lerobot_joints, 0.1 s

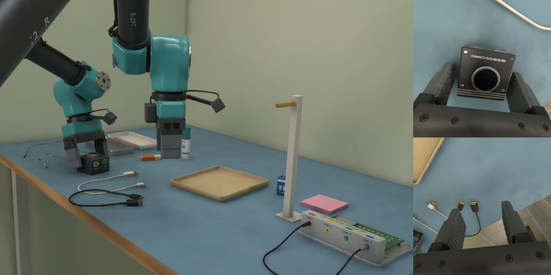R joints -18 44 95 -26 50 85, 658 -105 933, 0 0 -100, -76 -65 0, 56. L joints 0 63 58 -2 62 82, 784 218 827, -6 -31 -95, -98 18 0, 78. Camera -148 -612 1173, 87 45 -22, 47 -88 4
{"right_j1.pos": -17.7, "right_j2.pos": 44.3, "right_j3.pos": 95.5, "right_j4.pos": -25.5, "right_j5.pos": 49.7, "right_j6.pos": 85.1, "right_grip.pos": 59, "left_j1.pos": -0.4, "left_j2.pos": 63.0, "left_j3.pos": 58.5, "left_j4.pos": -1.9, "left_j5.pos": 61.8, "left_j6.pos": 81.6, "left_grip.pos": 83}

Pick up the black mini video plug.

{"right_j1.pos": -19.1, "right_j2.pos": 47.3, "right_j3.pos": 94.3, "right_j4.pos": -25.8, "right_j5.pos": 48.5, "right_j6.pos": 95.7, "right_grip.pos": 53, "left_j1.pos": 1.8, "left_j2.pos": 64.6, "left_j3.pos": 53.3, "left_j4.pos": 7.7, "left_j5.pos": 67.3, "left_j6.pos": 75.5, "left_grip.pos": 83}
